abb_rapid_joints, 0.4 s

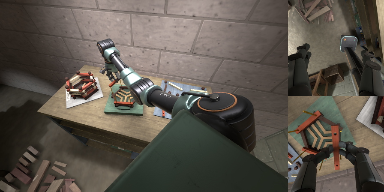R joints 54 9 56 6 -110 -17, 652 -318 1043, 0 0 -100, 98 20 0, 9, tips 0 -13 145, 12 13 146, -12 13 146. L joints 6 146 117 -36 74 -75, 379 353 1322, 0 0 -100, 0 -100 0, 126, tips 0 75 145, 12 -74 147, -12 -74 147. Torso joints 807. Base. Head -45 50. Camera 109 -54 1564, 45 -45 -77, -71 -71 0
T_ROB_R: MoveAbsJ [54.2,9.0,56.2,5.8,-110.4,-16.9], vmax, fine, tool0;
T_ROB_R: g_MoveTo 9.2;
T_ROB_R: Set_thumb [0.0,-13.3,144.7];
T_ROB_R: Set_index [11.5,12.9,145.9];
T_ROB_R: Set_middle [-11.5,13.0,145.9];
T_ROB_L: MoveAbsJ [5.9,145.8,117.0,-35.6,73.6,-74.6], vmax, fine, tool0;
T_ROB_L: g_MoveTo 126.1;
T_ROB_L: Set_thumb [0.0,75.1,145.4];
T_ROB_L: Set_index [11.5,-74.1,146.5];
T_ROB_L: Set_middle [-11.5,-74.1,146.5];
Set_torso [807.1];
Set_base [0.0,0.0,0.0];
Set_head [-44.9,50.1];

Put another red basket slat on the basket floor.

T_ROB_R: MoveAbsJ [57.3,8.2,50.0,4.8,-107.3,-16.6], vmax, fine, tool0;
T_ROB_R: g_MoveTo 0.0;
T_ROB_R: Set_thumb [0.0,10.5,132.4];
T_ROB_R: Set_index [11.5,-6.8,136.1];
T_ROB_R: Set_middle [-11.5,-6.8,136.1];
Set_base [-0.1,0.0,0.0];
Set_head [-44.8,50.0];
